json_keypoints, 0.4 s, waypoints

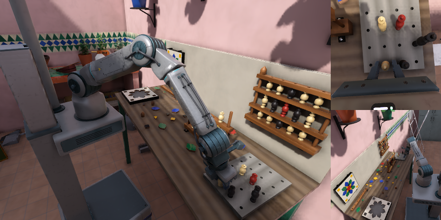R 299 -612 42, 33 -7 -94, -21 -98 0, 35. Base. Camera -128 -800 564, 56 68 -48, 77 -64 1
{"arm": {"points": [258.8, -603.8, 154.8, 304.3, -585.3, 41.9, 292.8, -639.5, 42.0]}, "base": [0.0, 0.0, 0.000]}

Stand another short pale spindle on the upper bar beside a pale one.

{"arm": {"points": [258.3, -604.4, 154.6, 300.7, -602.2, 41.9, 296.5, -622.2, 41.8]}, "base": [0.1, 0.0, 0.000]}
